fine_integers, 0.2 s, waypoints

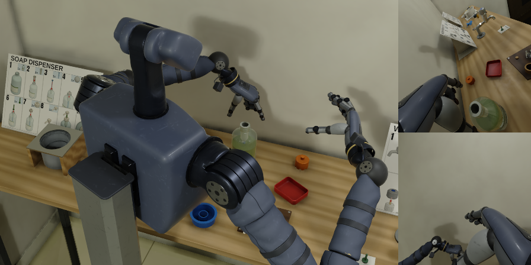R 456 -214 1345, 2 98 -18, 92 5 40, 96, tips 15 -12 123, 21 106 124, 4 106 125, -13 107 122, -28 104 102. L 603 135 1072, 0 0 -100, -50 87 0, 70, tips 16 10 124, 15 -105 124, 7 -43 74, -10 -40 66, -22 -40 59. Base. Camera -577 -716 2201, 57 52 -64, 67 -74 -1
45636,-21428,134538,-11043,-16562,-14058,9600,1494,-1204,12306,2112,10565,12424,394,10633,12532,-1255,10668,12163,-2815,10436,10223,60343,13543,107199,-8105,30315,6,6962,1592,1038,12358,1532,-10521,12378,653,-4327,7379,-995,-4009,6591,-2164,-3960,5915,0,0,0

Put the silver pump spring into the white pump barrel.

45644,-21422,134537,-11042,-16563,-14059,9600,1492,-1200,12307,2112,10562,12425,393,10631,12533,-1256,10666,12164,-2815,10434,10224,60345,13541,107198,-8104,30315,6,7136,1479,1226,12326,1551,-10510,12342,654,-4328,7391,-999,-4000,6589,-2161,-3968,5892,22,0,-1
